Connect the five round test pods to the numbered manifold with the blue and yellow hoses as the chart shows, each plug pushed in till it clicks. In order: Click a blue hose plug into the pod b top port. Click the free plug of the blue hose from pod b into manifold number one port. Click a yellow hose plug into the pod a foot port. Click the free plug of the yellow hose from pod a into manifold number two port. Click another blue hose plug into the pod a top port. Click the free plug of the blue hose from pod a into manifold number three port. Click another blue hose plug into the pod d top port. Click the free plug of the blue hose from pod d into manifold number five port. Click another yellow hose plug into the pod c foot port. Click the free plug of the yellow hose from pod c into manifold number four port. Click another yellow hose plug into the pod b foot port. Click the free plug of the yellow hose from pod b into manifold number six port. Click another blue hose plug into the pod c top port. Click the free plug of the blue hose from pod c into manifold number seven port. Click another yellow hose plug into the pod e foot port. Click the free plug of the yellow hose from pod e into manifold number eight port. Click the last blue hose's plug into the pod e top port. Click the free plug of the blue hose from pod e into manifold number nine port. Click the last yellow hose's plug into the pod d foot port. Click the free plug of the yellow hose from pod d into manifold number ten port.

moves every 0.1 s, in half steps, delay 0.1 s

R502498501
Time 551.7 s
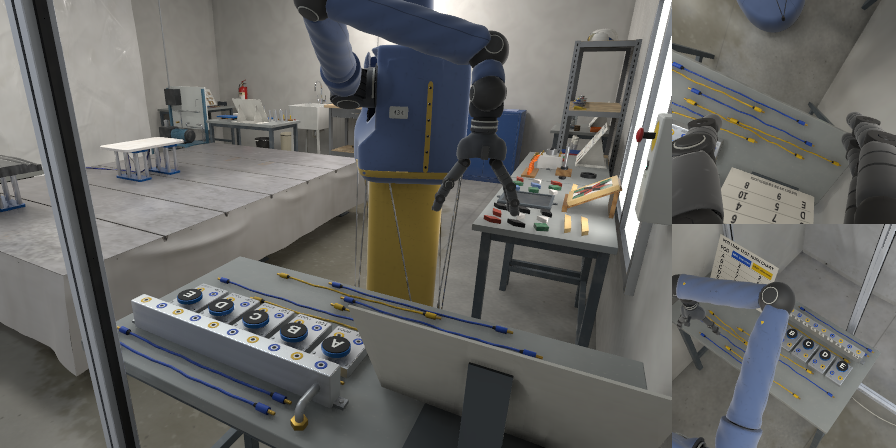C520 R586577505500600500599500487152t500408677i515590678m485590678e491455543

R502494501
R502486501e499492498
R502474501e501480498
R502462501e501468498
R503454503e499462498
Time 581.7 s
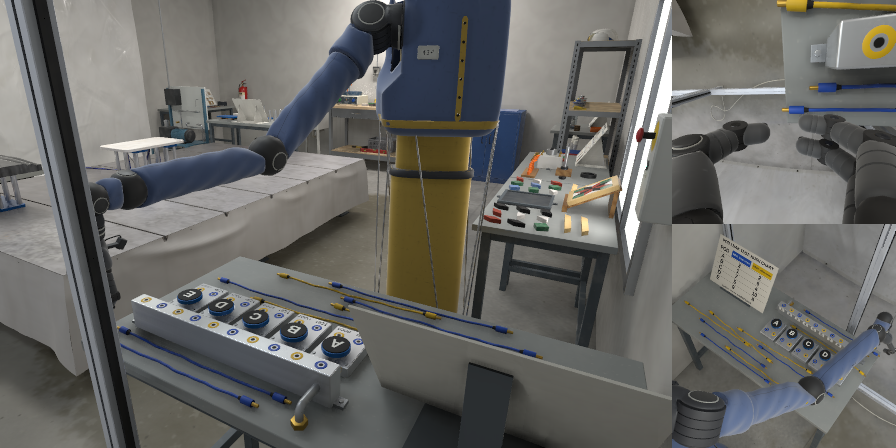C520 R357627474481598502575516435029t500473658i515524660m485524660e454560575

R505478503488536496500t500506499i500499499m500499499
R507480502490538495500t500502500i500499500m500499500
R506480500490538495500i500498500m500498500
R506482500490538495500t500501499i500496499m500496499
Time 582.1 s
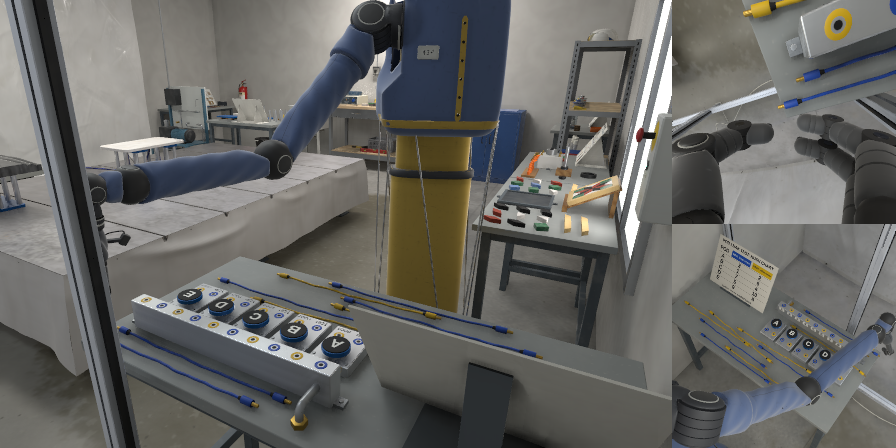C520 R358623474485599497555506417024t500477658i515523660m485523660e457562573

R506484500492538494500t500500501i500500501m500500501
R510488499496540493500i500501501m500501501
R512490498496538493500t500499501i500502501m500502501
R510498499497538492500
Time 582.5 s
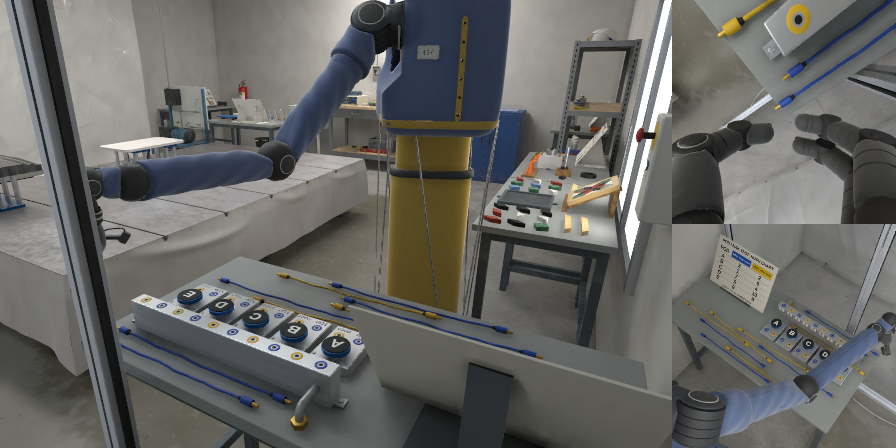C520 R359621473488599495530499404023t500476659i515522660m485522660e459562571

R508502499497540492500
R506502500500540494500
R506504500500540494500
R504504501500538494500
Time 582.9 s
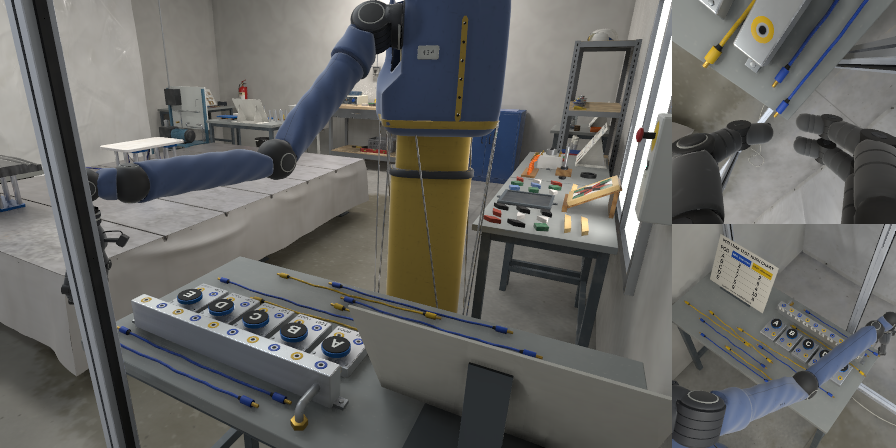C520 R361623473492600496501496400024t500476659i515523660m485523660e459559568

R504504501500538494500
R504504501502540493500
R504502501502540495500
R504502501503538495500
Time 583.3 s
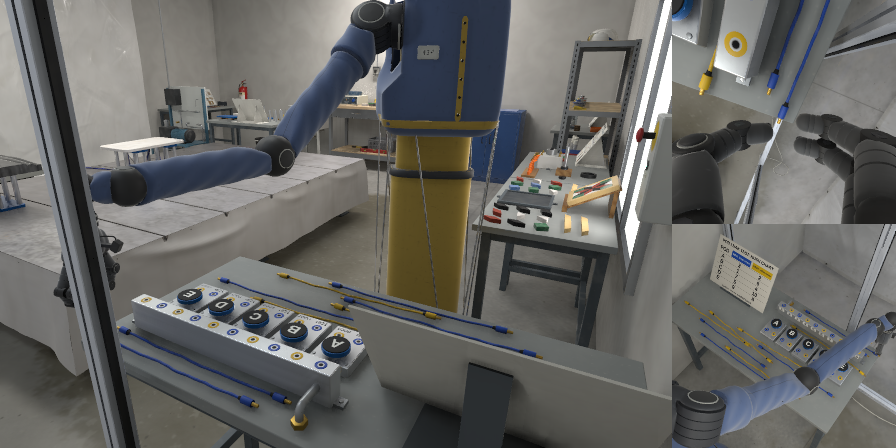C520 R361625473497600498473497404024t500476659i515523660m485523660e458555564

R505508503504536494500e486454465
R506528500503528497500
R512548498502514499500
R513550500500506500500
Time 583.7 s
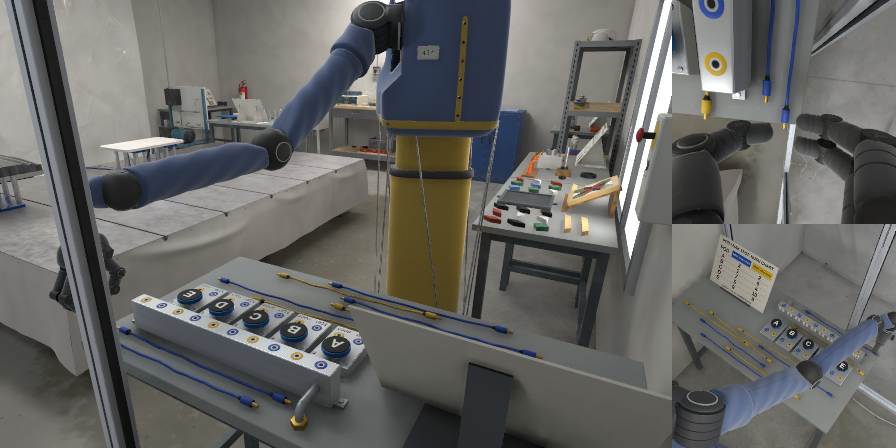C520 R362630472500600500452500412024t500476659i515523660m485523660e458551559

R508530499
R505512502
hold
hold
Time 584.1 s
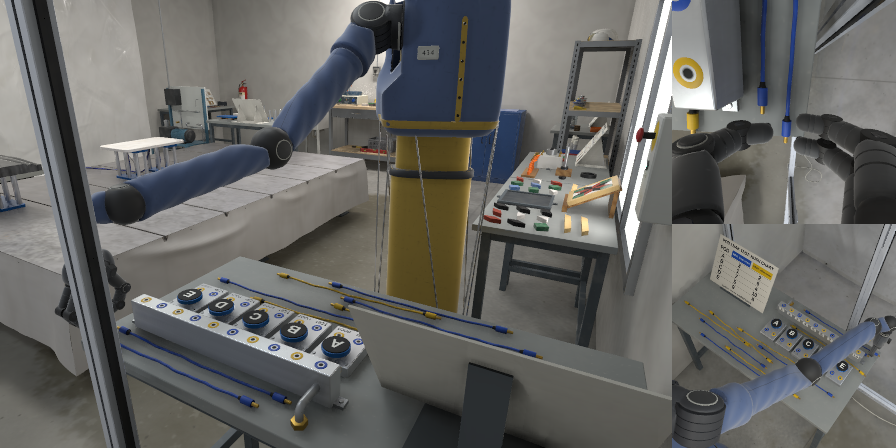C520 R363636472500600500450500413024t500476659i515523660m485523660e458550559

hold
hold
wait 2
R501492504
hold
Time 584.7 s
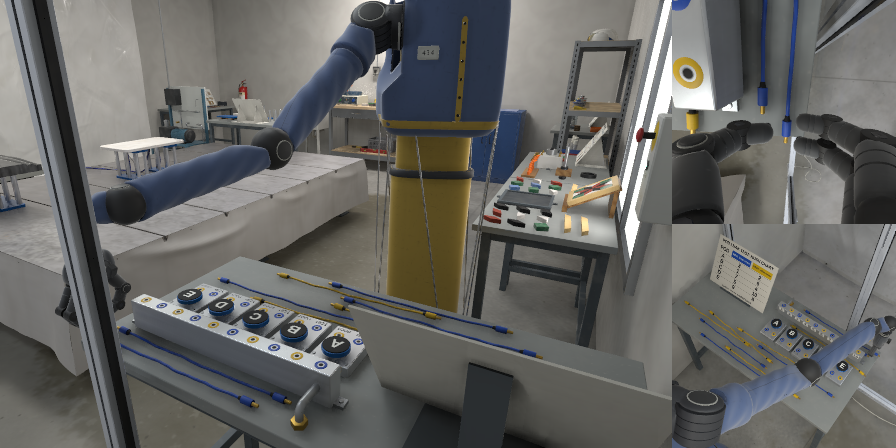C520 R363636472500600500451500413024t500476659i515523660m485523660e458550559

hold
hold
R502506499500488500500
R503516497500478500500
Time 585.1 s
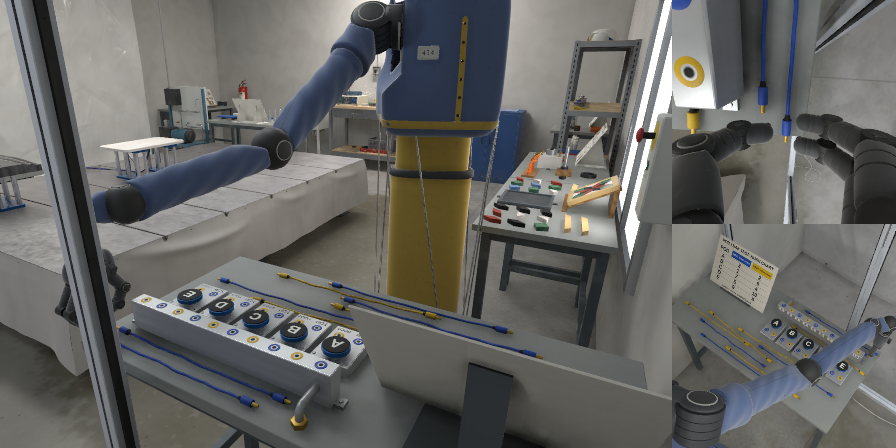C520 R362637472500600500453500412024t500476659i515523660m485523660e458550559

R503522495500474500500
R503524497500476500500
R504526499498484501500
R507528502498494501500
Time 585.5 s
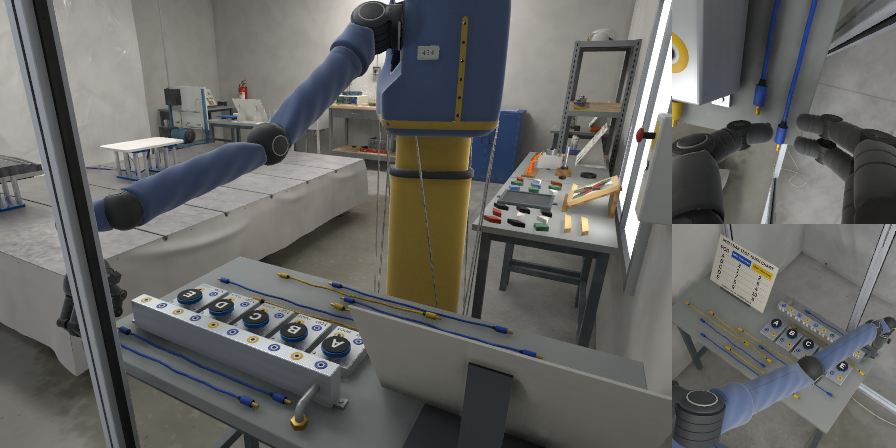C520 R362643470501600501468501405024t500476659i515523660m485523660e455546557

R506524504
R505514503
R504504505
R504496505
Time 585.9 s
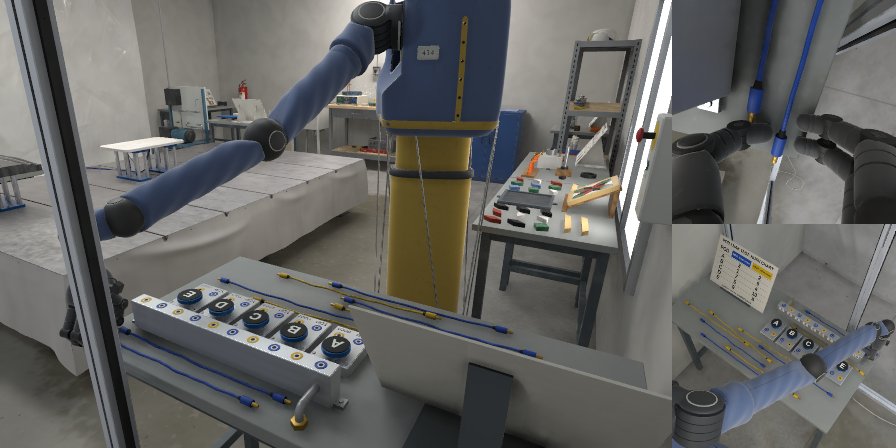C520 R362648470501600500468501405024t500476659i515523660m485522660e454544556

hold
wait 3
Rt500506500i500495500m500495500
hold
Ri500495500m500495500
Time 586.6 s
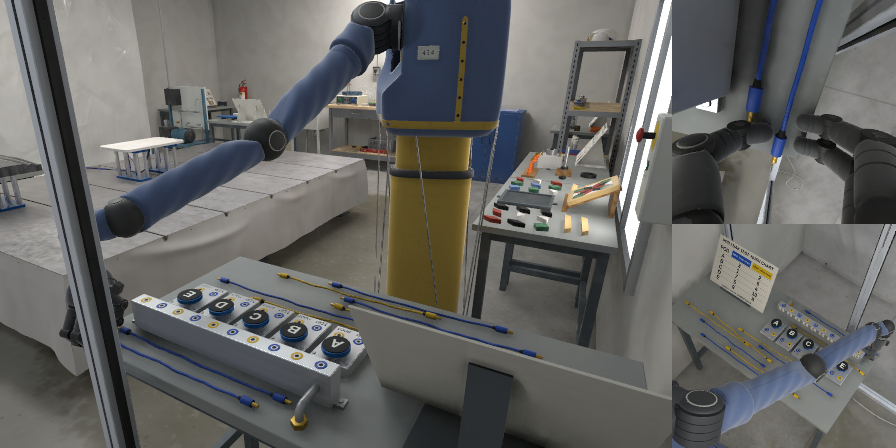C520 R362648470500600500468500405019t500479659i515521660m485520660e454544556

Rt500503500i500495500m500495500
Rt500503500i500495500m500495500
Ri500495500m500495500
Rt500499500i500495500m500499500
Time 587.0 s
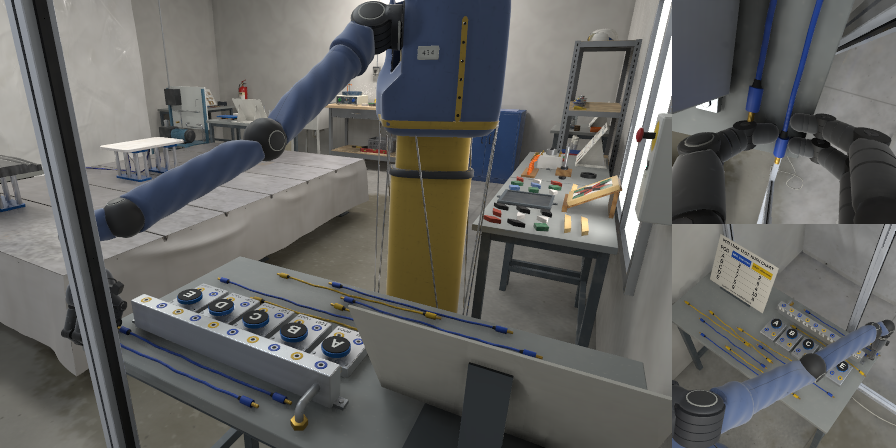C520 R362648470501600500468500405010t500483659i515515660m485515660e454544556

Ri500495500m500501500
Ri500494500
Ri500494500
Ri500494500
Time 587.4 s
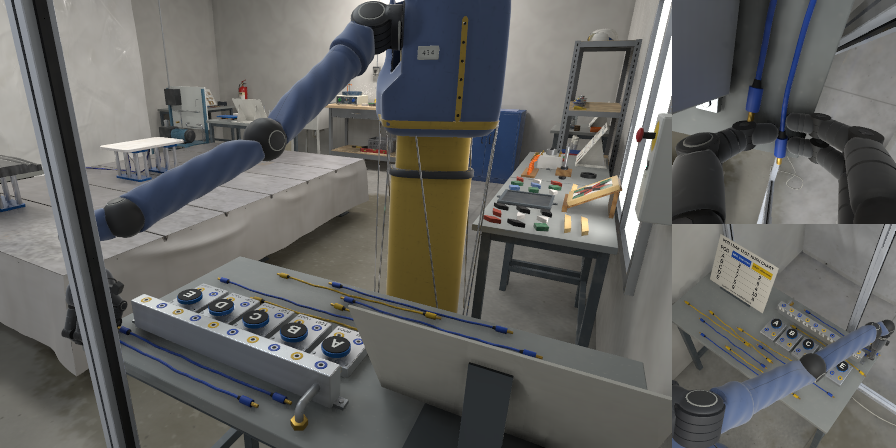C520 R362648470500600500468500405008t500482659i515510661m485515660e454544556

Ri500494500
Rt500503499i500499499m500498500
Rt500507497i500497497m500495498
Rt500510495i500495496m500493497
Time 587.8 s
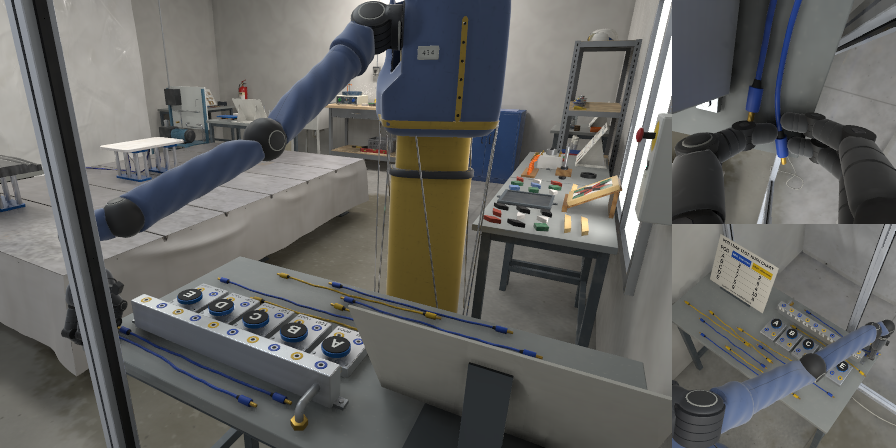C520 R362648470501600500468500405006t500482659i515506660m485515660e454544556

Rt500510495i500493496m500492496
R506482504m500493497
R506464504
R509436501m500493497
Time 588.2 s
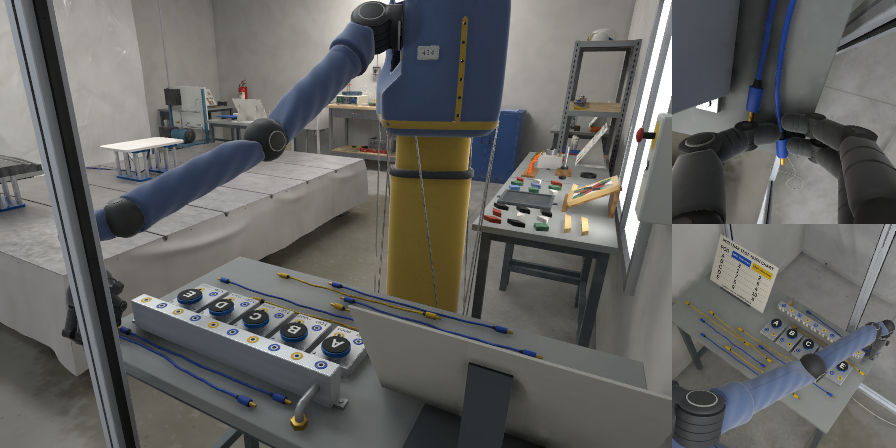C520 R362646470500600500468500405003t500484658i515506660m485514660e455546557

R514412497499500503500
R519398494494498506500e522530509
R523396492489496510500m500492497e532540514
R528398490482496515500e539550523
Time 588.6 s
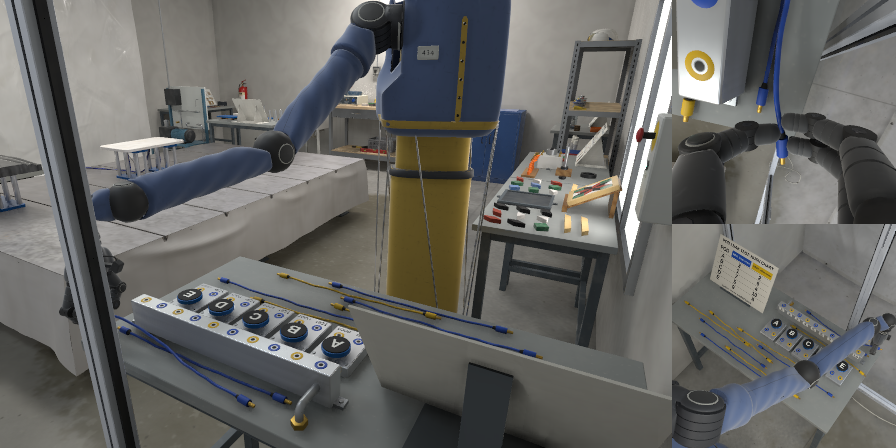C520 R365629469497600497469496405003t500484658i515506660m485514660e463557562

R534396488477494520500e546560531
R539394485476494523500e551558531
R544392481474494524500
R546392480474494524500i500493496
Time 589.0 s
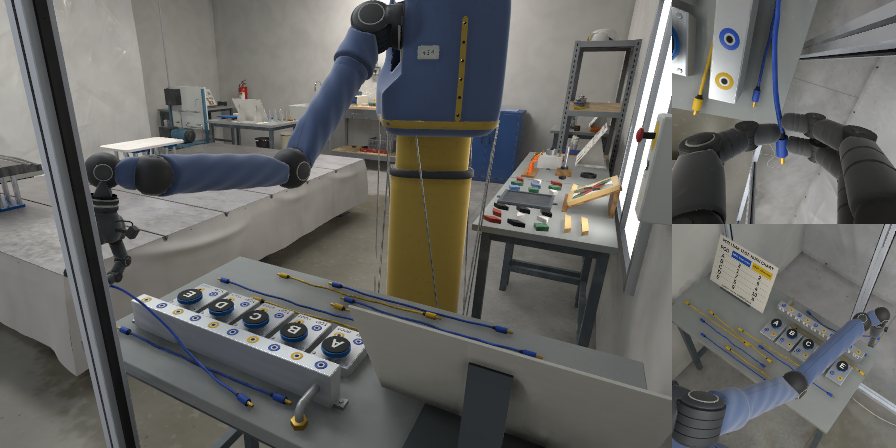C520 R372608465483596480475476406003t500484658i515506660m485514660e474571570

R547394478475494525500
R549398475475494525500
R552398474475494525500
R554400473477496525500
